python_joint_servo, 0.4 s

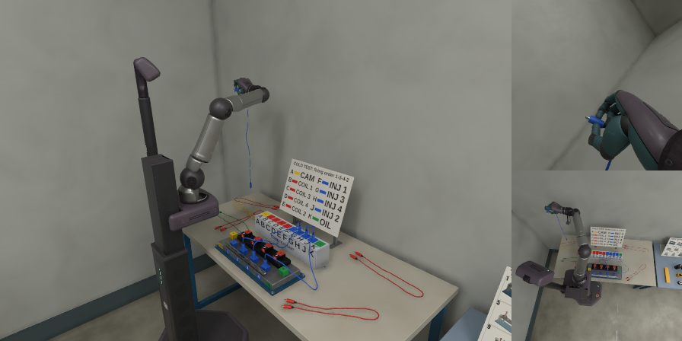R joints 30 27 54 69 -99 -70 80, 523 270 755, 12 91 -40, -13 42 90, 2, tips 18 35 105, 18 58 108, 7 45 63, -10 43 56, -22 42 50. Torso joints 805. Base. Camera -535 -1305 903, 56 76 -32, 79 -61 -4
arm.servo_j([0.529, 0.465, 0.943, 1.203, -1.734, -1.217, 1.395])
arm.gripper.move(0.002)
arm.move_thumb(0.018, 0.035, 0.105)
arm.move_index(0.018, 0.058, 0.108)
arm.move_middle(0.007, 0.045, 0.063)
arm.move_ring(-0.010, 0.043, 0.056)
arm.move_little(-0.022, 0.042, 0.050)
torso.move(0.805)
base.move(0.000, 0.000, 0.000)

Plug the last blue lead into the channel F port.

arm.servo_j([0.640, 0.435, 0.990, 1.351, -1.693, -1.264, 1.014])
arm.gripper.move(0.000)
arm.move_thumb(0.019, 0.042, 0.102)
arm.move_index(0.020, 0.050, 0.104)
arm.move_ring(-0.010, 0.043, 0.055)
